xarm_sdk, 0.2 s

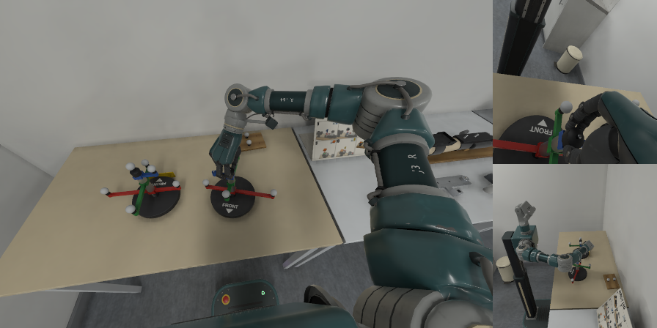R 452 -8 183, 0 -1 -100, -80 60 0, 19, tips 14 31 124, 24 63 125, 6 67 126, -10 41 58, -21 40 53. Base. Head -8 52. Camera 127 -14 632, 61 -8 -79, -14 -99 0
arm.set_servo_cartesian([451.7, -8.5, 182.8, -179.7, -0.2, -127.1])
arm.set_gripper_position(168)
arm.move_thumb(13.5, 31.2, 123.7)
arm.move_index(24.2, 63.0, 124.9)
arm.move_middle(5.6, 67.5, 125.7)
arm.move_ring(-9.8, 41.2, 58.0)
arm.move_little(-21.3, 40.1, 52.7)
base.move(0.0, 0.0, 0.0)
head.move(-8.0, 52.0)

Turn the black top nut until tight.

arm.set_servo_cartesian([455.2, -8.0, 183.5, -179.4, 0.1, -130.1])
arm.set_gripper_position(36)
arm.move_thumb(19.7, 61.1, 110.6)
arm.move_index(21.2, 46.8, 118.8)
arm.move_middle(5.1, 47.7, 117.7)
arm.move_ring(-9.8, 41.5, 56.4)
arm.move_little(-21.1, 40.6, 51.8)
base.move(0.0, 0.1, 0.0)
head.move(-7.9, 52.0)
